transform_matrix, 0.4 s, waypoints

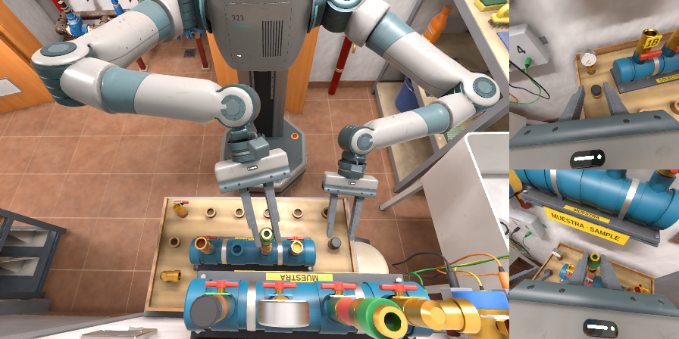R 738 46 280, 72 22 -66, 29 -96 0, 28. L 681 245 79, 77 -6 -63, -8 -100 0, 46. Base. Camera 835 49 796, -43 -6 -90, -5 100 -4
right matrix: 0.627 0.287 0.724 0.738 0.190 -0.958 0.216 0.046 0.755 0.002 -0.656 0.280; gripper: 0.028
left matrix: 0.631 -0.079 0.772 0.681 -0.050 -0.997 -0.062 0.245 0.775 0.001 -0.632 0.079; gripper: 0.046
base: 0.000 0.000 0.000

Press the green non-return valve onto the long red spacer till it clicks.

right matrix: 0.625 0.284 0.727 0.740 0.184 -0.959 0.217 0.046 0.759 -0.001 -0.651 0.275; gripper: 0.018
left matrix: 0.630 -0.080 0.772 0.681 -0.050 -0.997 -0.062 0.245 0.775 0.000 -0.632 0.079
base: 0.001 0.000 0.000
